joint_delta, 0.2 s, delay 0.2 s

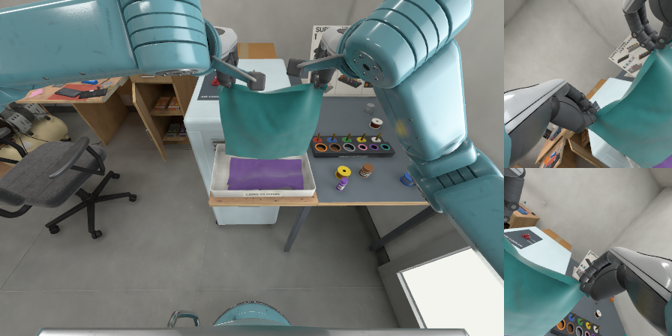R joints 72 21 -40 125 15 -115 54, 531 -134 331, 44 0 -90, 89 -14 43, 0, tips 14 43 122, 22 54 124, 4 54 124. L joints 107 27 -81 119 42 -91 78, 531 50 330, 43 0 -90, -89 13 -43, 0, tips 15 -44 122, 22 -54 125, 4 -53 124. Torso joints 307. Base. Head 0 50. Camera 145 0 518, 64 0 -77, 0 -100 0

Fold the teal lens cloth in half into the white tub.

R497501500501500500501500t503513494i498489495m500496498 L497500499501500500501501t502487495i498513494m500505498 B500500500 E499500
